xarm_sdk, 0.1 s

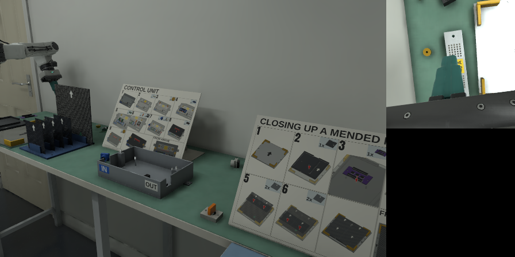R 863 -244 183, 4 -42 -91, -100 -9 0, 0. Base. Camera -19 -1705 452, 80 53 -29, 55 -83 1
arm.set_servo_cartesian([863.3, -243.9, 183.1, -179.9, -25.1, -84.7])
arm.set_gripper_position(0)
base.move(0.0, 0.0, 0.0)

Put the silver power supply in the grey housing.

arm.set_servo_cartesian([861.2, -228.8, 159.7, -179.7, -25.6, -85.3])
arm.set_gripper_position(362)
base.move(0.1, 0.2, 0.0)
